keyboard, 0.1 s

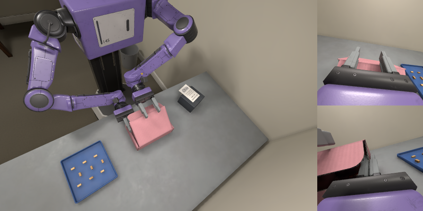R -23 687 237, 46 -12 -88, -88 7 -47, 6. L 70 609 297, 51 7 -86, -86 0 -51, 58. Base. Camera 777, 14 87 48, 99 -16 0

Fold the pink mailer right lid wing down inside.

R> z24
